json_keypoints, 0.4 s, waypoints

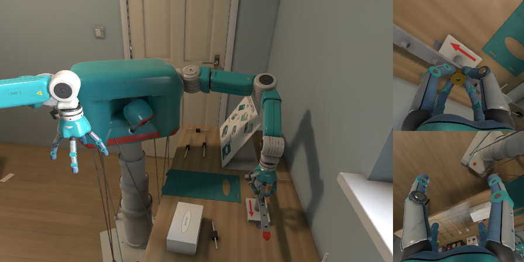R 338 -199 331, -1 0 -100, 20 98 0, 126, tips 0 -73 123, 72 0 123, 0 72 123, -72 0 123. L 475 406 105, 0 0 -100, -63 -78 1, 23, tips 0 17 123, 17 0 123, 0 -19 123, -19 0 123. Base. Camera 1049 -148 780, -79 37 -49, 39 92 5
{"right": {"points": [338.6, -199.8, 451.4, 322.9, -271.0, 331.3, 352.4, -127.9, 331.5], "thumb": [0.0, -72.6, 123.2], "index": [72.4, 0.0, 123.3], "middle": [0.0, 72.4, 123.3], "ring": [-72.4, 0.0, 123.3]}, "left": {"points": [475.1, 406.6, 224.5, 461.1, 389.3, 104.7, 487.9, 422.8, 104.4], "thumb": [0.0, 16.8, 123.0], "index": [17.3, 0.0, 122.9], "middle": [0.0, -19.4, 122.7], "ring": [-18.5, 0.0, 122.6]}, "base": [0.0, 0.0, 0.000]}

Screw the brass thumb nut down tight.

{"right": {"points": [338.5, -199.5, 451.4, 323.0, -270.8, 331.4, 352.5, -127.7, 331.5]}, "left": {"points": [475.9, 407.9, 228.5, 465.6, 399.0, 108.5, 485.4, 417.3, 108.5], "thumb": [0.0, 2.9, 115.0], "index": [-3.6, 0.0, 112.0], "middle": [0.0, 1.1, 112.2], "ring": [1.7, 0.0, 111.6]}}
